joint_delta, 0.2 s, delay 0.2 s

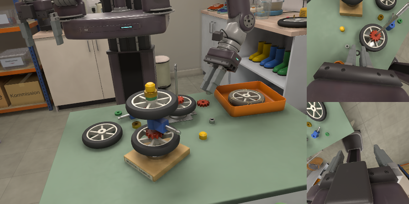R joints -6 6 18 123 0 34 7, 348 -156 261, 0 0 -100, 0 -100 0, 94. L joints 51 37 43 86 68 43 19, 383 364 96, 44 -46 -77, -73 -68 -1, 16. Torso joints 779. Camera 1057 308 394, -88 -16 -45, -13 99 -9

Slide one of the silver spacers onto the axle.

R500500500500501500500500 L455283570659710459495494
